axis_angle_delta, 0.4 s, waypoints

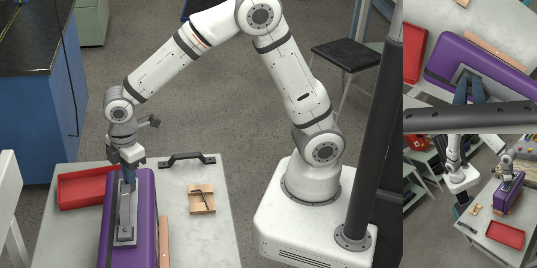R 479 245 974, -1 0 -100, -89 46 0, 8. Base. Camera -69 1035 1793, 32 -74 -59, -92 -39 -2

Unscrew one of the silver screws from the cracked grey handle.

position: 0.5 0.0 0.0; rotation: 0.00 0.00 1.00 37.6; gripper: 0.0
base: 0.0 0.0 0.0
